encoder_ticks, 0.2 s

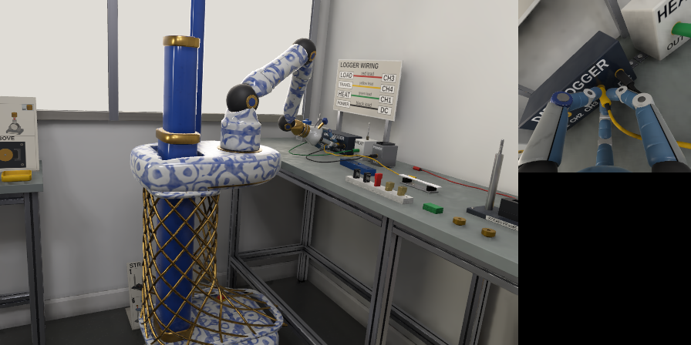R joints -12 51 26 119 44 -73 131, 602 184 891, 92 -15 -36, -39 -36 -85, 8, tips 0 -13 145, 9 6 145, -10 7 146. Torso joints 525. Base. Camera -558 -1349 1190, 45 86 -23, 89 -44 7
1907,2632,2345,3407,2552,1215,3535,8,0,-13,145,9,6,145,-10,7,146,525,0,0,2048

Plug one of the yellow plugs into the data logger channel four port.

1913,2634,2341,3394,2545,1228,3530,16,0,9,132,-17,-10,124,17,-11,123,525,0,0,2048
